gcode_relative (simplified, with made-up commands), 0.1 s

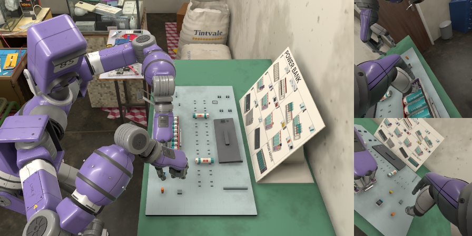R 488 -248 112, 0 0 -100, 98 18 0, 25, tips 15 19 124, 15 74 125, 6 43 74, -10 40 66. L 443 -88 49, 0 1 -100, -3 100 1, 9, tips 15 -30 125, 15 -64 125, 7 -43 69, -10 -40 64. Base. Camera 509 -857 911, -1 73 -68, 100 0 -1

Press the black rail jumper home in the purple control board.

T2 G91 G1 X0.0 Y0.0 Z0.0 A0.0 B0.0 C0.0 S9.4
T2 M100 (middle) -1.0 -0.3 0.5
